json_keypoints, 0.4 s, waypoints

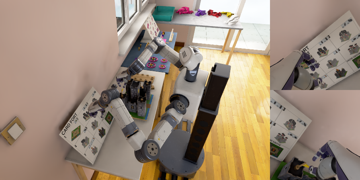R 483 152 260, 7 -3 -100, 99 8 7, 6, tips 15 32 125, 15 62 126, 7 44 74, -10 41 66, -21 39 60. L 466 463 272, 0 0 -100, -98 -19 0, 27, tips 15 -26 124, 24 -68 125, 7 -68 125, -10 -40 66, -22 -39 59. Base. Camera -45 977 1060, 35 -67 -65, -90 -44 -2
{"right": {"points": [473.7, 155.5, 380.1, 469.8, 151.1, 259.5, 495.5, 153.2, 261.4], "thumb": [14.8, 32.0, 124.6], "index": [15.4, 62.2, 125.6], "middle": [6.6, 43.6, 74.0], "ring": [-10.2, 40.6, 66.3], "little": [-21.0, 39.1, 59.8]}, "left": {"points": [466.1, 462.7, 391.5, 442.8, 458.3, 271.6, 488.9, 467.1, 271.5], "thumb": [15.4, -25.9, 124.4], "index": [23.8, -68.1, 124.9], "middle": [6.6, -67.6, 125.5], "ring": [-9.7, -40.2, 65.9], "little": [-21.6, -38.8, 59.5]}, "base": [0.0, 0.0, 0.000]}

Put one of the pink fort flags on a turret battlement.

{"right": {"points": [477.0, 110.4, 400.8, 470.1, 104.8, 280.3, 498.0, 109.9, 281.8], "thumb": [14.8, 30.0, 124.6], "index": [15.4, 62.8, 125.8], "middle": [6.6, 43.0, 73.4], "ring": [-10.3, 40.2, 65.9], "little": [-20.6, 39.2, 60.0]}, "left": {"points": [466.0, 462.7, 391.6, 442.8, 458.2, 271.6, 489.0, 467.1, 271.5], "thumb": [15.4, -26.1, 123.9], "index": [23.8, -67.5, 124.8], "middle": [6.6, -67.0, 125.0], "ring": [-9.7, -40.7, 65.3], "little": [-21.0, -38.9, 58.9]}, "base": [0.0, -0.1, 0.000]}
